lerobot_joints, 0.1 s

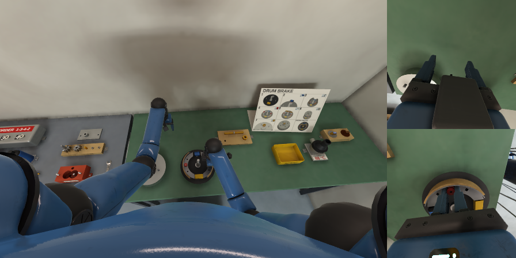R joints -26 -3 103 0 -100 -72, 386 -67 935, 1 0 -100, -99 -14 -1, 18. L joints -1 24 74 0 -98 13, 578 209 968, 0 0 -100, 21 -98 0, 74. Torso joints 836. Base. Camera 96 5 1748, 53 3 -85, 6 -100 0
{"right_j1.pos": -26.0, "right_j2.pos": -2.5, "right_j3.pos": 103.0, "right_j4.pos": -0.3, "right_j5.pos": -100.1, "right_j6.pos": -72.1, "right_grip.pos": 19, "left_j1.pos": -0.7, "left_j2.pos": 24.0, "left_j3.pos": 73.9, "left_j4.pos": 0.2, "left_j5.pos": -98.1, "left_j6.pos": 12.6, "left_grip.pos": 79, "t1.pos": 836.1, "forward.pos": 0.0, "left.pos": 0.0, "turn_left.pos": 0.0}

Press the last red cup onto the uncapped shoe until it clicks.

{"right_j1.pos": -25.6, "right_j2.pos": -2.6, "right_j3.pos": 100.9, "right_j4.pos": 0.1, "right_j5.pos": -98.2, "right_j6.pos": -72.4, "right_grip.pos": 0, "left_j1.pos": -0.7, "left_j2.pos": 24.4, "left_j3.pos": 73.3, "left_j4.pos": 0.2, "left_j5.pos": -98.0, "left_j6.pos": 12.7, "left_grip.pos": 79, "t1.pos": 835.1, "forward.pos": 0.0, "left.pos": 0.0, "turn_left.pos": 0.0}
